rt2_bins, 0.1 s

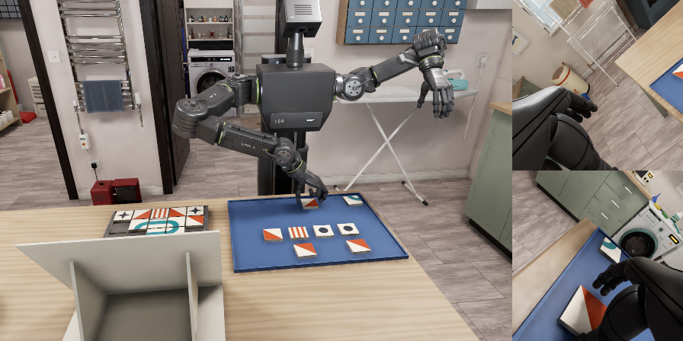R 387 -3 890, 0 0 -100, 4 100 0, 59, tips 13 3 105, 20 75 106, 5 74 105, -8 34 56, -18 33 50. L 417 324 1187, 0 0 -100, -100 -1 0, 81, tips 13 10 103, 18 -89 104, 3 -90 105, -11 -90 102, -24 -88 86. Base. Camera 1355 -296 1475, -89 11 -44, 12 99 0

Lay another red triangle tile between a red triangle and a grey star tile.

0 128 128 126 128 128 128 113 128 129 128 128 130 128 128 129 128 128 128 128 128 128 128 128 128 128 128 128 128 0 128 128 128 128 128 128 128 128 128 128 128 128 128 128 128 128 128 128
